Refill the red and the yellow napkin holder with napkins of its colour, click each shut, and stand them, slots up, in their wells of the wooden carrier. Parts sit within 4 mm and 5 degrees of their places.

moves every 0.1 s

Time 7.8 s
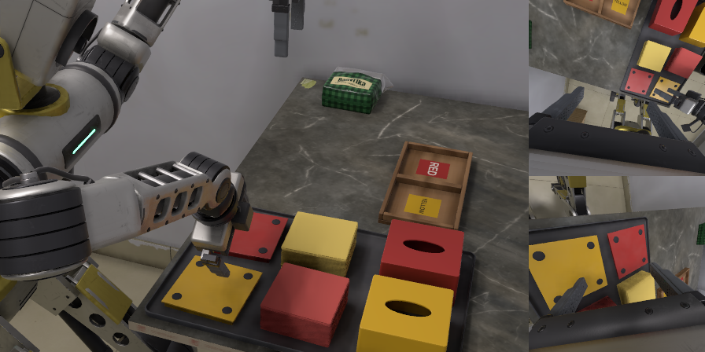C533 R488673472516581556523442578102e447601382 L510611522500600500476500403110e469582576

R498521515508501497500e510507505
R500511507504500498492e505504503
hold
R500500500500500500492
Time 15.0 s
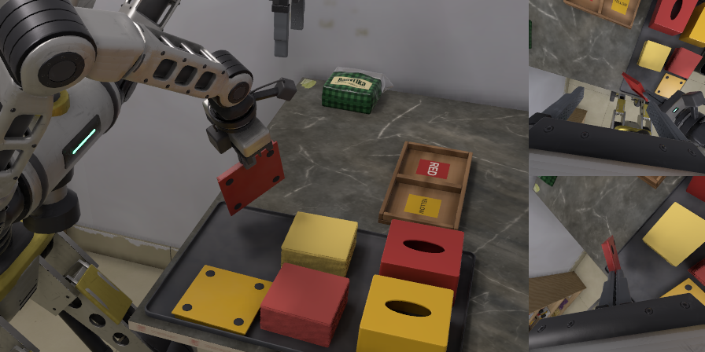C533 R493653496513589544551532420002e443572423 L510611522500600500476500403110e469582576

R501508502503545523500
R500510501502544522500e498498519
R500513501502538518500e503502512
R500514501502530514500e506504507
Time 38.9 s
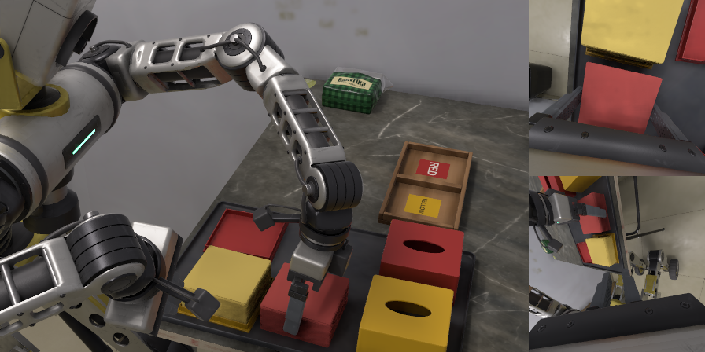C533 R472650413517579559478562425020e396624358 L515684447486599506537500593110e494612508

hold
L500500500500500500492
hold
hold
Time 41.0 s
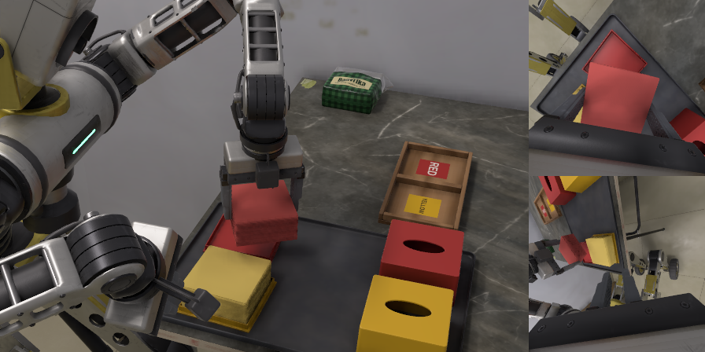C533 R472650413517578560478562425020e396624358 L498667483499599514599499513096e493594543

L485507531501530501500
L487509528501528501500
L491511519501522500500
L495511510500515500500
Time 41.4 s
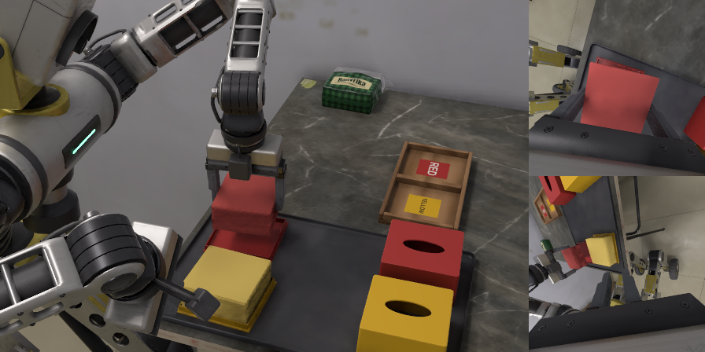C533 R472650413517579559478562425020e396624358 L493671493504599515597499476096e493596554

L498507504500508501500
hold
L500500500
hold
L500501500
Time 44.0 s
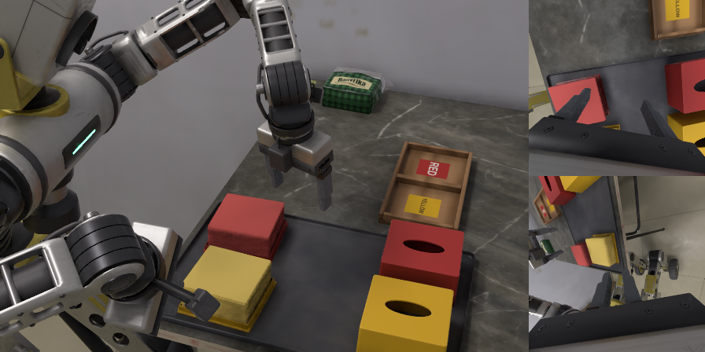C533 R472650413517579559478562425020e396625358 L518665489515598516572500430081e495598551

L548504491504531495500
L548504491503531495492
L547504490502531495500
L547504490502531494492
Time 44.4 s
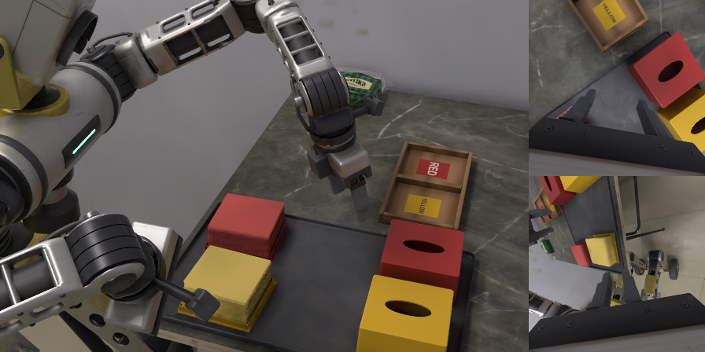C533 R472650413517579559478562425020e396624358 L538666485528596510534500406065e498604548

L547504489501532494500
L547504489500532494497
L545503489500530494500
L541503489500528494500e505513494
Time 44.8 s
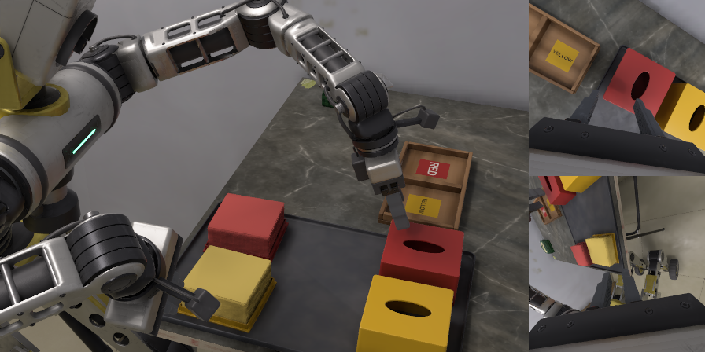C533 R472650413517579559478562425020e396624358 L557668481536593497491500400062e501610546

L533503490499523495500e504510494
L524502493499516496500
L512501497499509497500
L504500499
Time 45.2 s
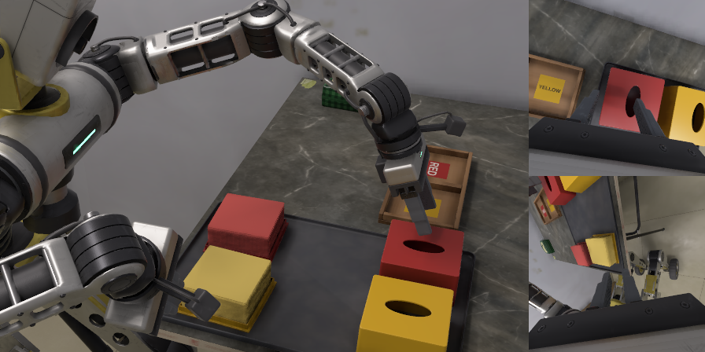C533 R472650413517579559478562425020e396624358 L565668479539591488470500405062e502614544

hold
hold
L500510500500500501500
L501519500
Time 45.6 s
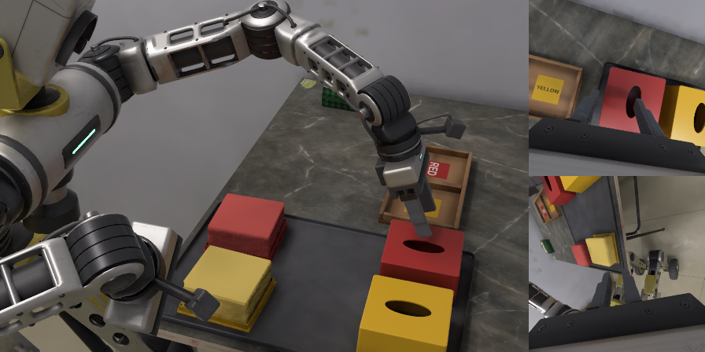C533 R472650413517579559478562425020e396624358 L565671479538591488470500405062e502614544

L501521500
L500516500
L499509500
hold
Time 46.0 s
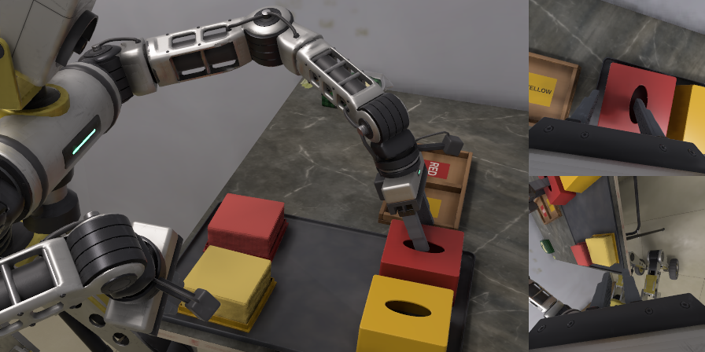C533 R472650413517579559478562425020e396624358 L565677478538591488470500405062e503618544

hold
L500500500500500500492
hold
L500500500500500500492
hold
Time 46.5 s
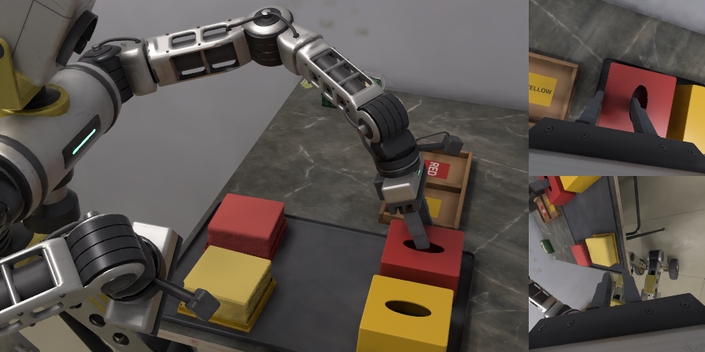C533 R472650413517579559478562425020e396624358 L565677478538591488470500405047e503618544

L500500500500500500492
hold
hold
hold
L497490501
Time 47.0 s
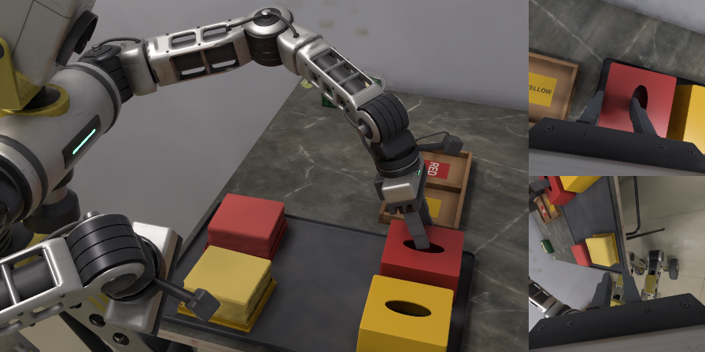C533 R472650413517579559478562425020e396624358 L565677478538591488470500405046e503618544

L491480502500498500500
L478475504500494500500
L466478506500489500500
L458482509500483500500
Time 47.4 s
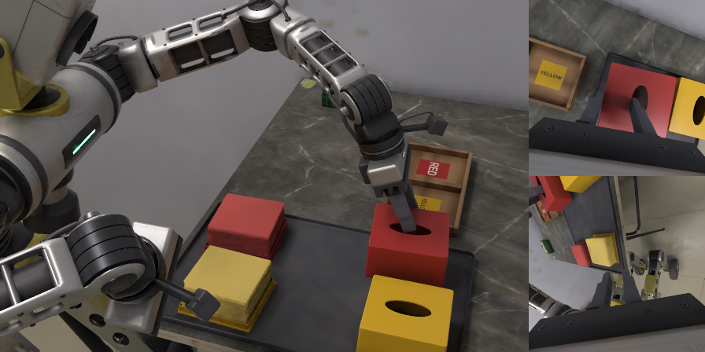C533 R472650413517579559478562425020e396624358 L557668480540591491478500402046e501611548

L453486510500477501500
L452490511500474501500
L452492511500472501500e490478499
L453493510500472500500
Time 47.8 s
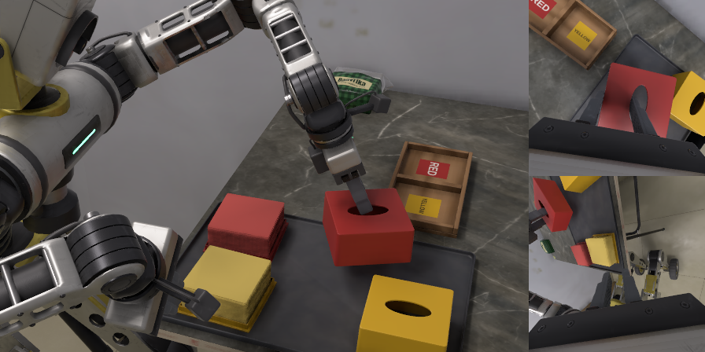C533 R472650413517579559478562425020e396624358 L537663485540591505514499401046e497602551

L453492510500471500500
L453493510500471501500
L453493510500471501500
L452492510500471501500e490483490
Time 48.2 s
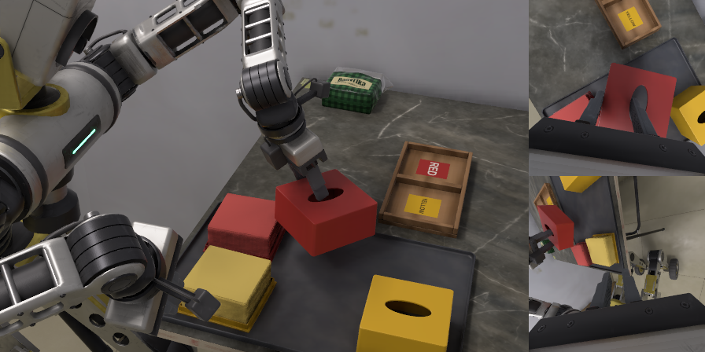C533 R472650413517579559478562425020e396624358 L517660489535591521553499415046e493595549

L452492510500471500500e489482491
L452493509501471500500e490484491
L452495509500471501500e490487492
L455498508500472501500e491488493
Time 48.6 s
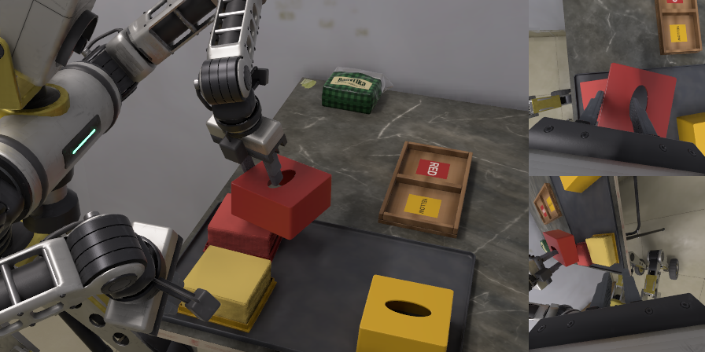C533 R472650413517579559478562425020e396624358 L497657494523591533583499444046e489588545

L460501507500475501500e492490494
L471506505500481501500
L483509503500487500500
L493506501500493500500
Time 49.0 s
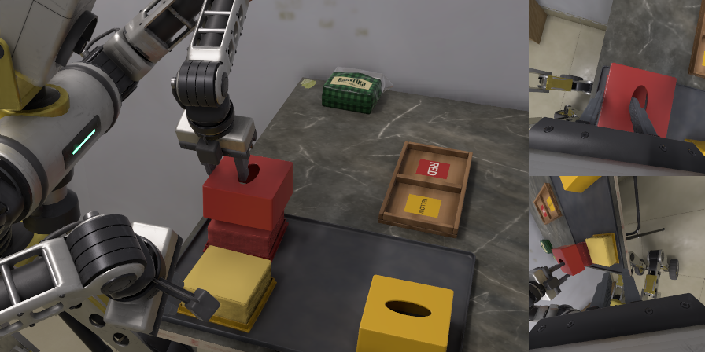C533 R472650413517579559478562425020e396625358 L485659496513591538595499470046e486586543

hold
hold
L500500500
L500502500
L500509501
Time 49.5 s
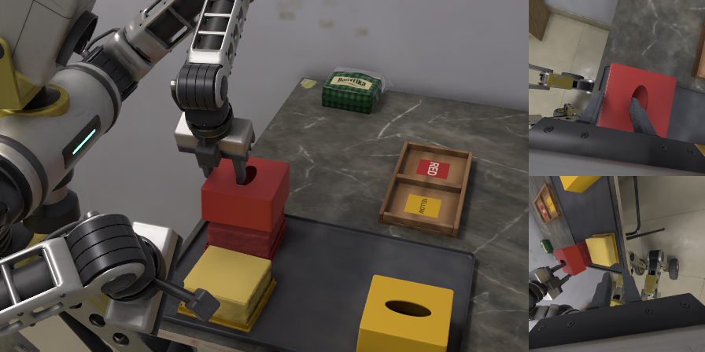C533 R472650413517579559478562425020e396624358 L484660496512592538596499472046e487586543

L499518501
L499523501
L500524500
L500521500
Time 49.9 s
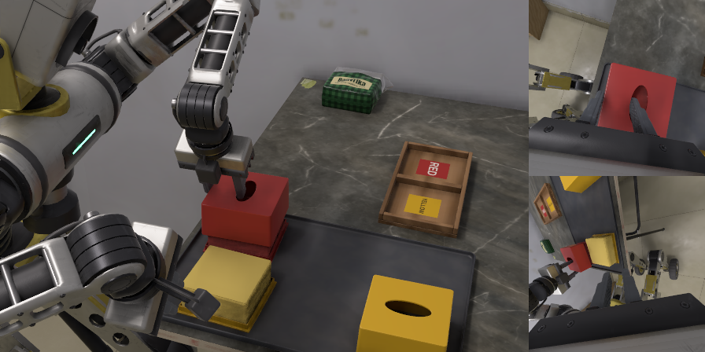C533 R472650413517579559478562425020e396624358 L484669497512591539596499472046e490589540

L500517500
L500514500
L500512500
L500511500
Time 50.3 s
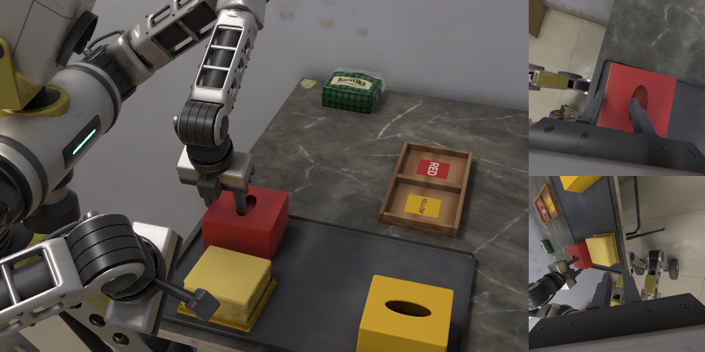C533 R472650413517579559478562425020e396624358 L484675497512592538596499472046e492592538

L500510500
L500511500500500501500
L500513500
L500514500
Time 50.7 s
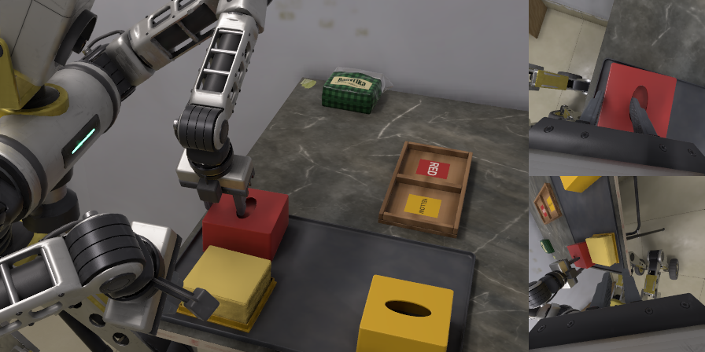C533 R472650413517579559478562425020e396624358 L484676497512591539596499472046e492593537

hold
hold
L503496502e497495506
L508481505e493490515
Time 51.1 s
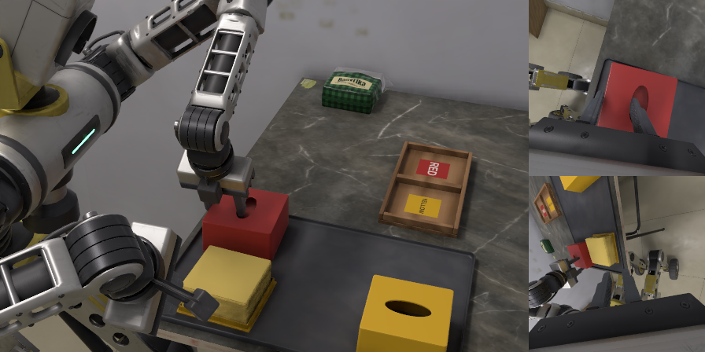C533 R472651413517579559478562425020e396625358 L484676497511591539596500473046e492592538

L521474514e493492527
L534477522500500499500
L546485528501500499500
L551491531501501498500
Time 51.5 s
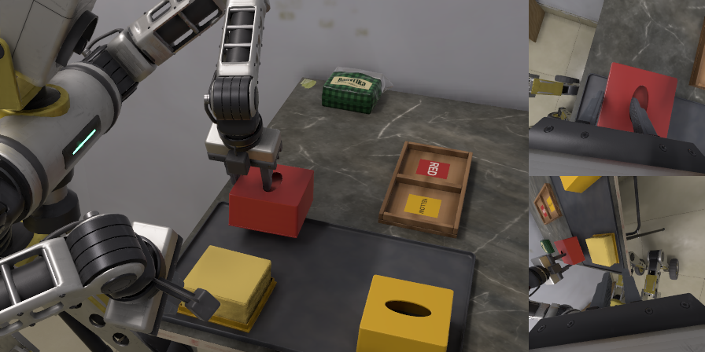C533 R472650413517579559478562425020e396624358 L498667505511592539596500472046e490591551

L553495534501501498500
L554497535501501498500e498509525
L555497534502501498500
L555496533502501497500
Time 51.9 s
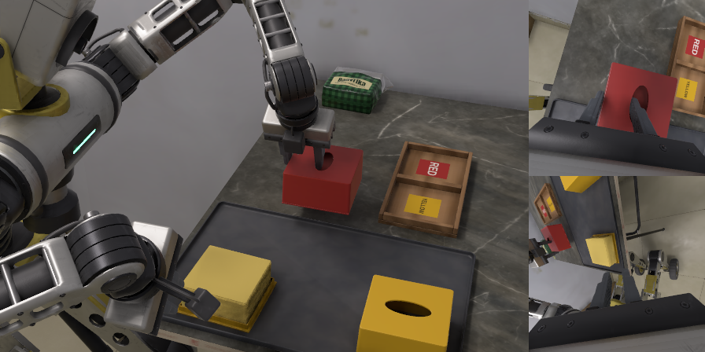C533 R472650413517579559478562425020e396624358 L521665519514591540596499471046e490596563

L555497533501501497500
L555497534501502497500
L555497534e506516507
L555496533501501497500e508517503
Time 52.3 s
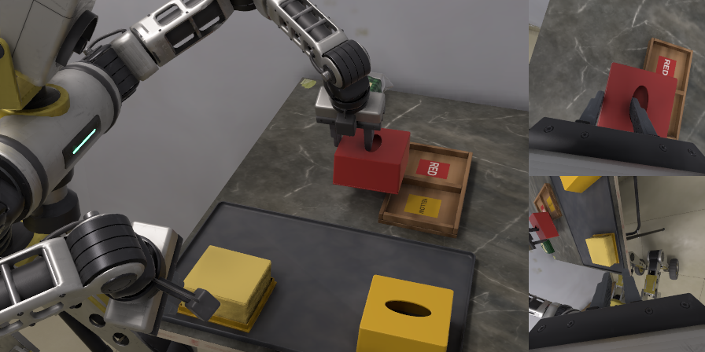C533 R472650413517579559478562425020e396624358 L544664533516590541595497469046e491602567

L555497533501501497500
L554498533501502497500
L550500530501502497500
L544503525e513520487
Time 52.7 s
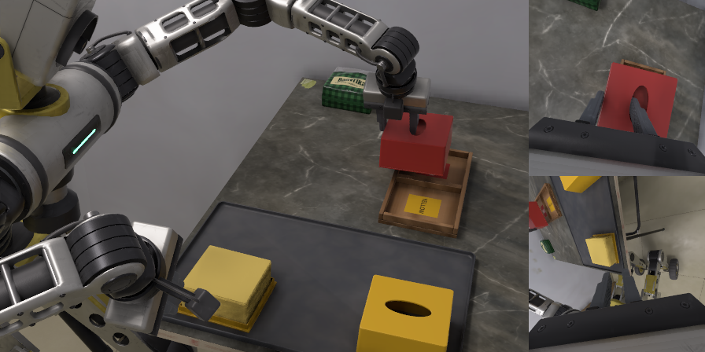C533 R472650413517579559478562425020e396624358 L566664547519589541595495468046e496608564

L531507516501501498500
L518511509
L509507503
L503502500
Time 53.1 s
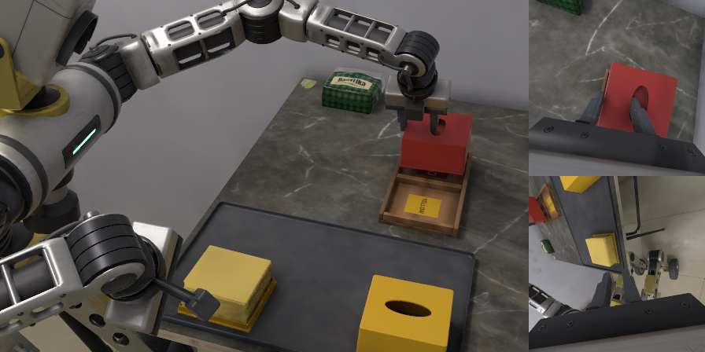C533 R472650413517579559478562425020e396624358 L575668552520588542594494467046e499614561

L500499499500500499500
hold
hold
L501504500500499499500
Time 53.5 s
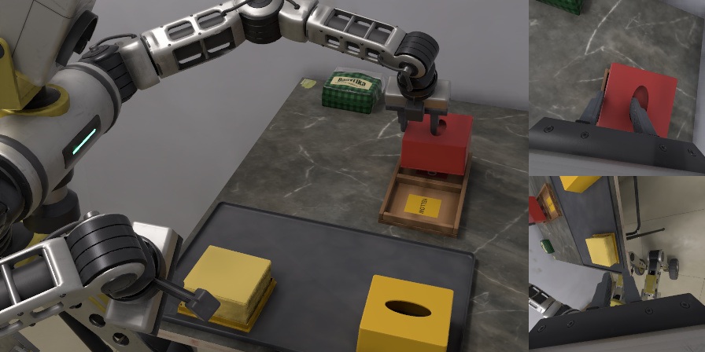C533 R472650413517579559478562425020e396624358 L575668552521588542594493467046e499614561

L501508500
L500510500
L499507500
L497504499
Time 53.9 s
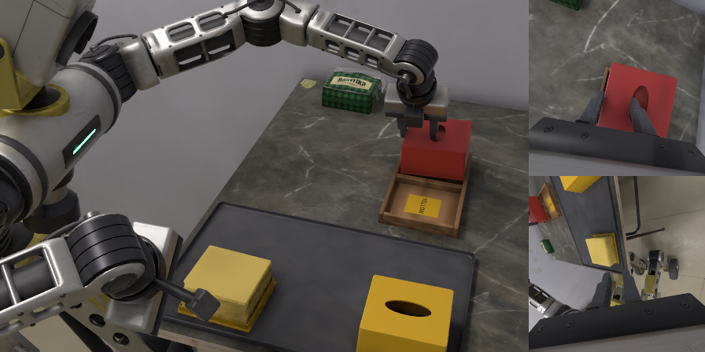C533 R472650413517579559478562425020e396624358 L575671552521588542594493468046e499615561

L496502497
L498503498499500502500
L501505500497500504500
L503506501497500505500
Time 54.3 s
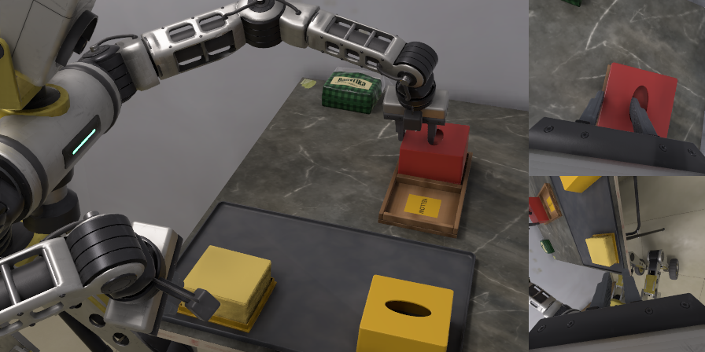C533 R472650413517579559478562425020e396624358 L574673552518589541595495468046e500616561

L504506502498500505500
L503504501499500503500
L502502500499500501500
hold
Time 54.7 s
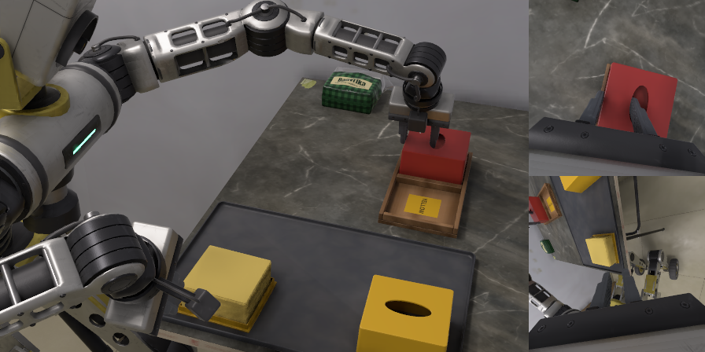C533 R472650413517579559478562425020e396624358 L576675552514591539595499468046e501619558

L500501500
hold
hold
L500501501500500501517
hold
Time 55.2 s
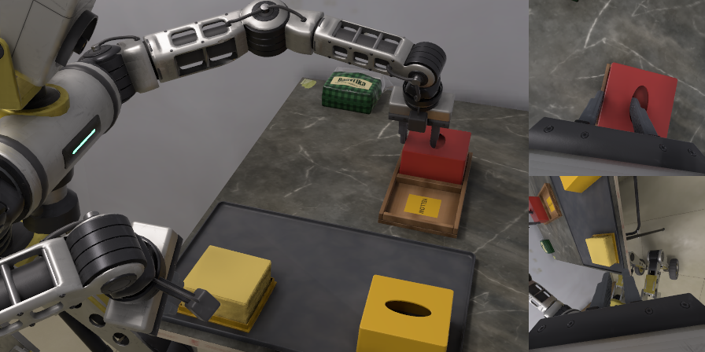C533 R472650413517579559478562425020e396624358 L576675553513591539595500468060e501619557

hold
hold
hold
hold
L499491496
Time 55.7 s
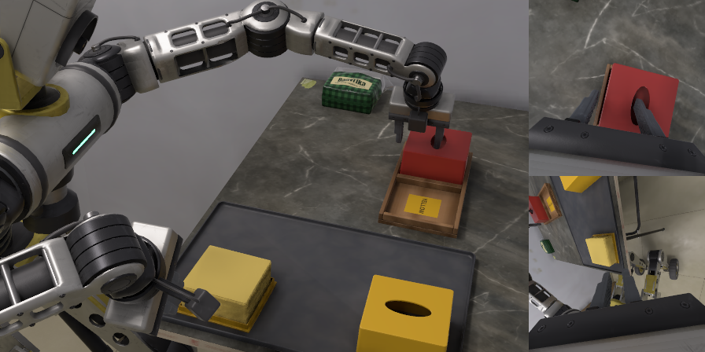C533 R472650413517579559478562425020e396624358 L575675553513591539595500468063e501619557

L498482490
L495479475500504500500
L492484461500508500500
L491491450500513500500
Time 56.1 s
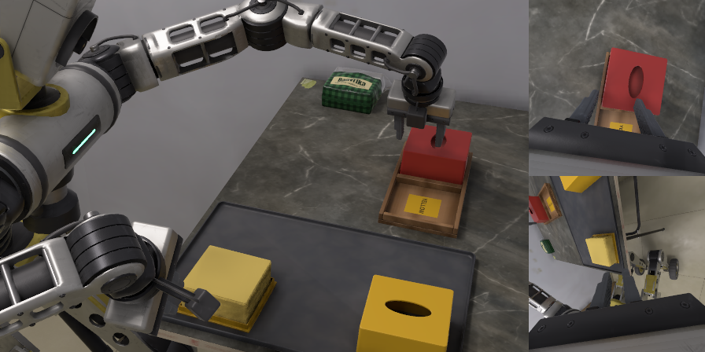C533 R472650413517579559478562425020e396624358 L573667540516591537592500461063e501615555

L490496445500517500500
L490499444500521500500
L490500445499523500500
L490501445499524500500
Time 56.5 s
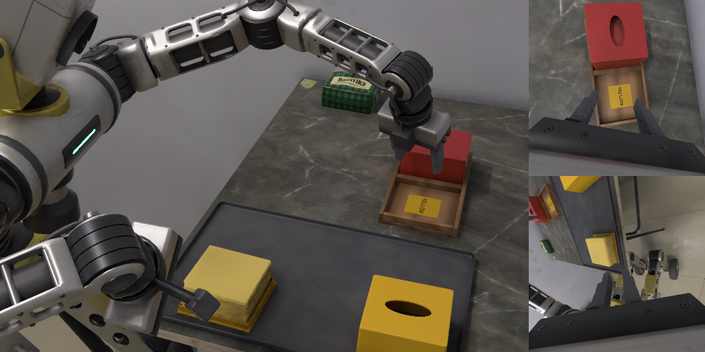C533 R472650413517579559478562425020e396624358 L568667517527591530575500434063e501612550

L490501445500524500500
L490501446500524500500
L490501446500524500500e500496479
L490501446499524500500
